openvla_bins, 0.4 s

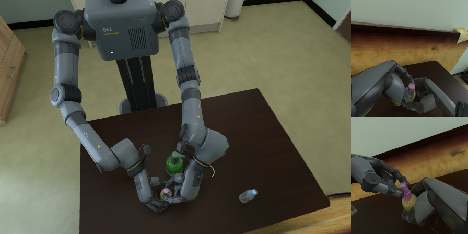R -26 280 679, 79 43 43, -13 81 -57, 26, tips 17 22 123, 25 62 125, 6 67 124, -14 42 57. L -25 241 628, -69 37 62, -14 -91 39, 2, tips 12 -34 122, 25 -60 125, 6 -45 63, -14 -43 56. Camera 766, 1 -54 -84

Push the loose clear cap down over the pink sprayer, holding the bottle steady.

128 128 128 128 128 128 75 128 114 131 128 134 129 128 138 131 128 128 128 128 128 128 128 128 128 9 120 155 140 130 102 141 128 128 128 128 128 128
